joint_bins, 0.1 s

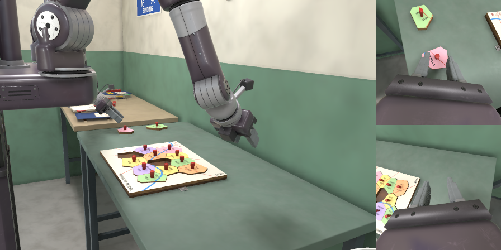R joints 45 25 63 71 92 46 27, 470 -365 192, 70 33 -64, 43 -90 0, 42. L joints 67 51 70 31 67 53 35, 366 484 69, 67 -30 -68, -40 -92 1, 42. Torso joints 839. Base. Camera -36 -1005 431, 45 86 -25, 89 -46 2

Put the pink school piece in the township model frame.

128 128 128 128 128 128 128 115 127 132 126 126 129 128 128 115 128 128 128 128
